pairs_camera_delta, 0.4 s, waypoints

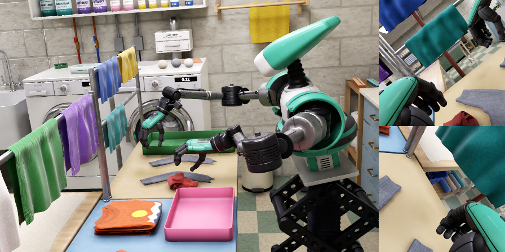R -145 77 1806, 8 96 28, -90 19 -40, 33, tips 15 23 124, 21 71 125, 4 71 125, -12 72 122, -27 74 109. L -12 138 1587, -44 82 38, 87 49 -5, 39, tips 15 -19 124, 21 -74 125, 4 -74 125, -12 -74 121, -28 -76 109. Base. Camera 675, -8 -95 -29

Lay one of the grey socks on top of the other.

R: position x=+0 y=+0 z=+0 grip=-1 thumb thumb_x=+0 thumb_y=+0 thumb_z=+0 index index_x=+0 index_y=-1 index_z=+0 middle middle_x=+0 middle_y=+0 middle_z=+0 ring ring_x=+0 ring_y=+0 ring_z=+0 little little_x=+0 little_y=+0 little_z=+0 | L: position x=+3 y=-10 z=-1 rotation rx=-0.7 ry=+1.3 rz=-2.0 grip=+1 thumb thumb_x=+0 thumb_y=+0 thumb_z=+0 index index_x=+0 index_y=-1 index_z=+0 middle middle_x=+0 middle_y=-1 middle_z=+0 ring ring_x=+0 ring_y=+0 ring_z=+0 little little_x=+0 little_y=+0 little_z=+0 | base forward=+0 left=+0 turn_left=+0.0
